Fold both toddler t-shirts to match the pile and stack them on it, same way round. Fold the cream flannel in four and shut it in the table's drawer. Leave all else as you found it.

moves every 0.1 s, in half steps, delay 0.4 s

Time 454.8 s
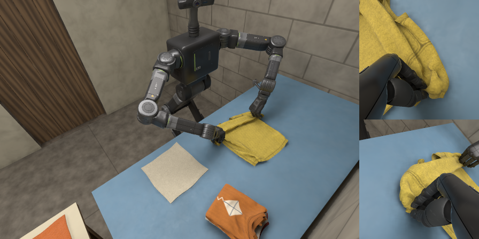C543 R532724439502600504556495583000t515537625i522551626m504550626r487547622l472549610e449648423 L607722488541590517583456535000t514463626i520450625m504450625r488453621l472451609e636640551

R496498500500502500500 L500494502498498502500
R494492502500504500500 L500488504496498506500
R490486502500506500500 L500484508496498510500
R488480502500508498500 L498482510494498512500
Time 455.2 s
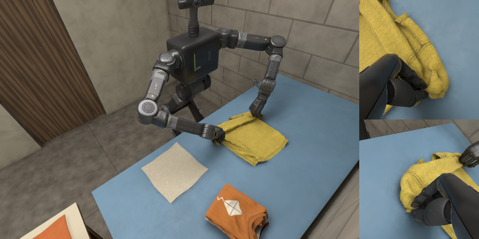C543 R532724439502600504556495583000t515538625i522552626m503549627r487547622l472549610e449648423 L607722488541590517583456535000t514463626i520450625m504450625r488453621l472451609e636640551

R488476502502510498500 L498480510494498514500
R486474502502510498500 L500478510492498516500
R486472502502510500500 L500476510493498518500e505490534
R484470502500510500500 L500474510493496518500
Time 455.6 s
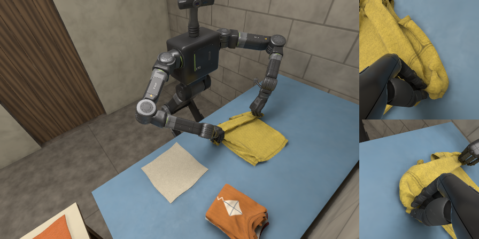C543 R530722439503600504559495581000t515539625i522552626m503549627r487547622l472549610e446646423 L606719488535592515585462537000t514463626i520450625m504450625r488453621l472451609e637640555

R484470500502510498500 L502472508493496518500
R484470500502510498500 L502474508491496520500
R486470500504510496500 L502474508491496520500
R486470500504508496500 L502474508489496520500
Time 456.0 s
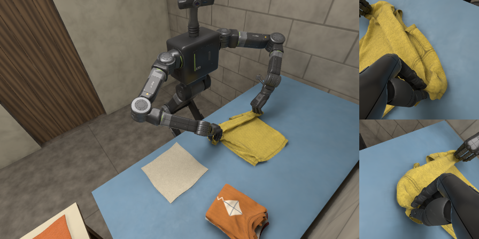C543 R527716439504600505565494576000t515539625i522552626m503549627r487547622l472549610e441643424 L606714490522597510588475541000t514463626i520450625m504450625r488453621l472451609e638638562

R484474498504506496500 L502476508489496520500
R486474498504506498500 L502476508491496520500
R488476498504506498500 L502478506493496518500
R490476498504506498500 L502480506492496516500
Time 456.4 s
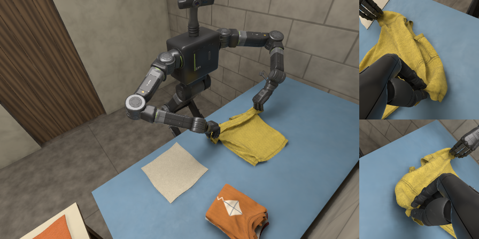C543 R525711439507600507569491572000t515539625i522552626m503549627r487547622l472549610e435641427 L606710491510599505589489544000t514463626i520450625m504450625r488453621l472451609e639639569

R490480500 L502484504492496514500
R492484500502502498500 L502486502494498510500
L500492502496500506500
hold
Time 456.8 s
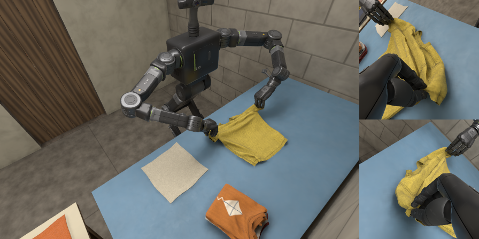C543 R522707439509599509571487569000t515539625i522552626m503549627r487547622l472549610e431639428 L606706492497600499589503546000t513463626i520450625m504450625r488453621l472451609e638640575

R500498500
hold
hold
hold
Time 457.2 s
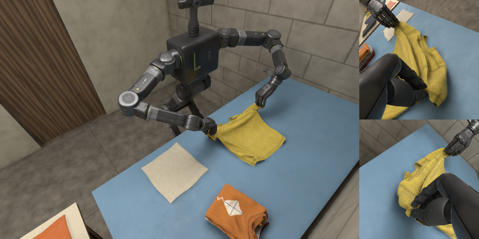C543 R521705439510599510572486568000t515539625i522552626m503549627r487547622l472549610e429639429 L606704492492600496588509547000t513463626i520450625m504450625r488453621l472451609e638640577

R504498498 L504498498
R508498494498502500500 L506498494
R510498490 L510498488
R512498488 L512498486502500498500
R512498486 L514498486
R514500486 L512498486
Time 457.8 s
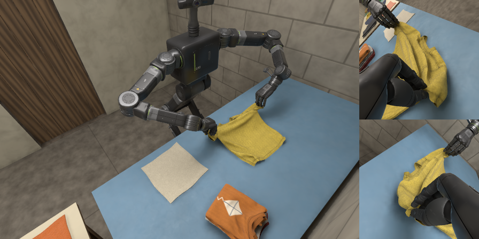C543 R522705438510599509572486568000t515539625i522552626m503549627r487547622l472549610e430639429 L606704491492600496588509547000t513463626i520450625m504450625r488453621l472451609e638640576

R513500484498500502500e520496489 L513500484500498498500
R516498486 L513500484
R515498484 L515500484500500498500
R515498484498500502500 L513500482502500498500e501494478
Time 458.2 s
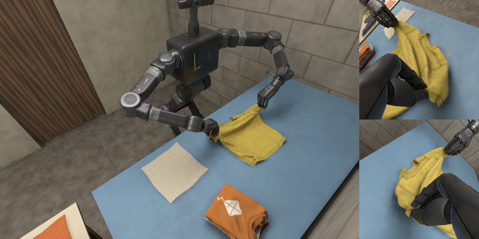C543 R524705435510599509573487568000t515539625i522552626m503549627r487547622l472549610e432639428 L609704488493600497588508547000t513463626i520450625m504450625r488453621l472451609e638641573

R515498482 L513500482502500496500
R515498484 L515500482
R515502484498500500500 L513502484500502498500
R516504486496498502500 L513506484
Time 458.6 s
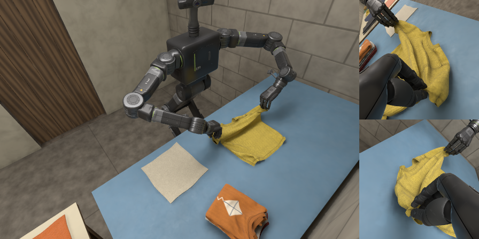C543 R527705431508599508573488568000t515539625i522552626m503549627r487547622l472549610e436639426 L612705485494600497588506547000t513463626i520450625m504450625r488453621l472451609e638641569

R516510486 L513512484500502500500
R516516486498496502500 L514518486500502500500
R514522486498496502500 L514522486500502500500
R514524486498496502500 L512522486500504500500
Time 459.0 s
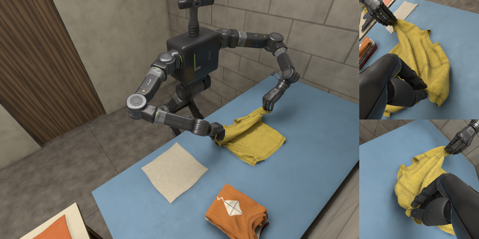C543 R531706428507599507572490568000t515539625i522552626m503549627r487547622l472549610e440640424 L615706481496600498588505547000t513463626i520450625m504450625r488453621l472451609e638641565

R512524488496496502500 L510524488
R510524490 L508522490
R508522492498496500500 L508522492498502498500
R508520492 L508520492
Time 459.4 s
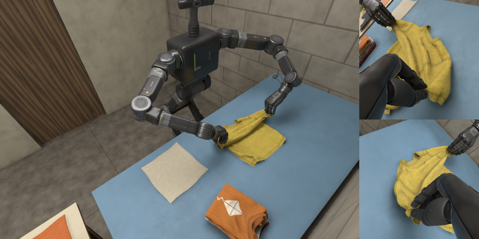C543 R534710424506600506571492570000t515539625i522552626m503549627r487547622l472549610e445642423 L618710477495600498589505545000t513463626i520450625m504450625r488453621l472451609e637644560

R508520494498498500500 L508520494500504500500
R506520494498498502500 L506520494
R504518494 L506520494500502500500
R504516496498498500500 L504518496
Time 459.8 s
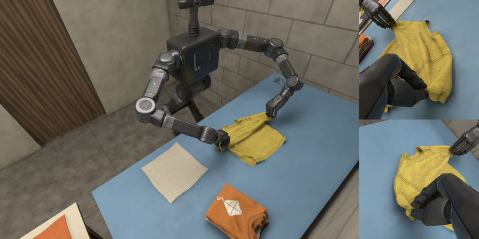C543 R536715422505600505569493572000t515539625i522552626m503549627r487547622l472549610e449645422 L619715475496600498590505544000t513463626i520450625m504450625r488453621l472451609e636647557

R504516498498498500500e514502498 L504516496500502500500e496502486
R504514498 L502514498
R502512498500498500500 L502512498500502498500
R500510498 L502510498
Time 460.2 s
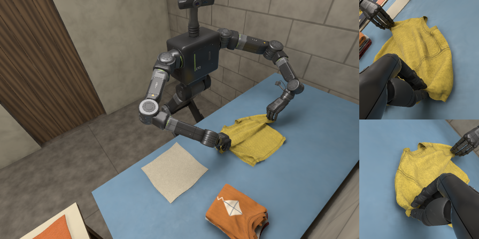C543 R537719421504600504568494573000t515539625i522552626m503549627r487547622l472549610e452647422 L620719474495600498590505542000t513463626i520450625m504450625r488453621l472451609e635649554

R500506500
hold
L498498502
hold
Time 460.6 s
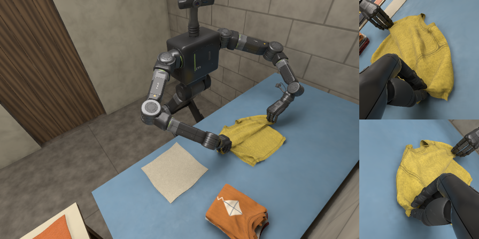C543 R537722420504600504567494574000t515539625i522552626m503549627r487547622l472549610e454647422 L621722473496600498591504541000t513463626i520450625m504450625r488453621l472451609e634650552

hold
Rt501517494i499491497m501496497r500502500l500502500 L500498502t503481493i500508497m500502498r499498501l500498500
Rt501504497i499502499m501507499r500508500l499507500 Lt502494497i501496500m499493500r499489501l498491501
Rt500489499i499514501m500516500r499517500l498519501 Lt502509499i500485502m500488500r499476502l499480501
Rt500484499i499518499m501518500r500520501l500520500 Lt501514499i500480501m500485500r500483500l500479500
Rt500482500i500517499m501513499r501512500l501513500 Lt501517499i500479499m500486500r501492499l502486499
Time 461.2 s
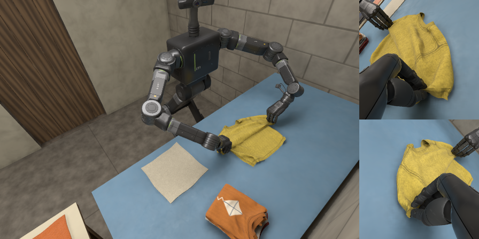C543 R537722420504600504567494574000t515539625i522552626m503549627r487547622l472550610e454648422 L621722473496600498591504541000t514463626i521450625m504449625r488453622l472451609e634650552

Rt500491500i500508499m501508499r501509499l501507499 Lt500509500i500490498r501495498l502493499
Ri500502500l501504499 Lt500503500i500495498m500495500
Lr500496500
Lt500499500
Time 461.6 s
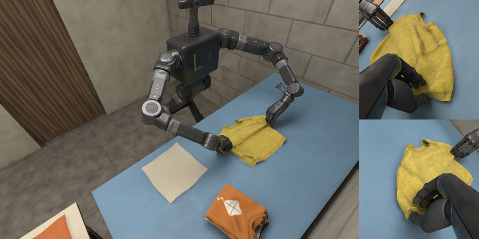C543 R537722420504600504567494574028t515525624i521569625m504567626r487567622l471570610e454648422 L621722473496600498591504541026t515475624i521434627m504434625r487433622l472429610e634650552

hold
hold
hold
hold
hold
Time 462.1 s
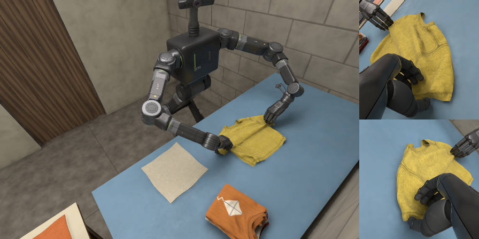C543 R537722420504600504567494574034t515522624i521571625m504571625r488571621l472574609e454648422 L621722473496600498591504541033t515477624i521429625m504429625r488429622l473427609e634650552

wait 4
R498488502 L500490502498500502500
R498478502500502500500 L500480502498498502500
R500468502500504500500 L498470502498494500500
R500464504500504502500 L498466502500494500500
R500460504500506502500 L498462502500492500500
R500460502500508500500 L498462502500490502500
R506460504500510500500 L494460502500486500500
R514460506498512500500 L490460502500482500500
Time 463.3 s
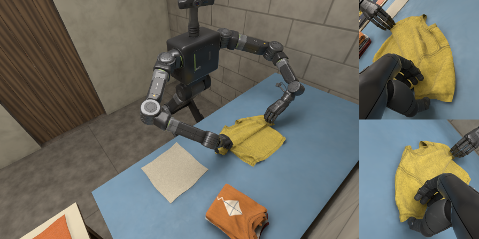C543 R537718420504600504569495573034t515522624i521571625m504571625r488571621l472574609e452645421 L621718473495600497590505543033t515477624i521429625m504429625r488429622l473427609e635648554

R522464507498512500500 L484464502500482500500
R526468507500512500500e512482494 L482468505500482500500e507476522
R526476507500510500500 L482472505500486500500
R522482505500508500500 L486478502500488500500
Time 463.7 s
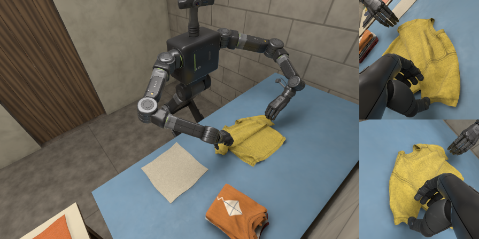C543 R538711420504600503573495569034t515522624i521571625m504571625r488571621l472574609e450642421 L620711473495600497586505550033t515477624i521429625m504429625r488429622l473427609e637644558

R512488504 L490488502
hold
hold
hold
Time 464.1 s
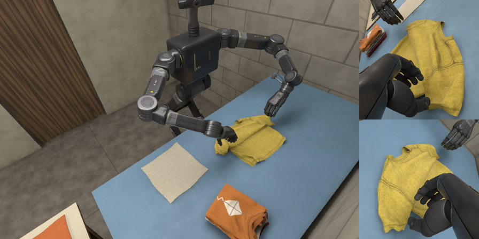C543 R543705421504600503578496563034t515522624i521571625m504571625r488571621l472574609e453640420 L617705473496600497580505560033t515477624i521429625m504429625r488429622l473427609e638641562

B504500500
B514499500
B528498500
B539497500
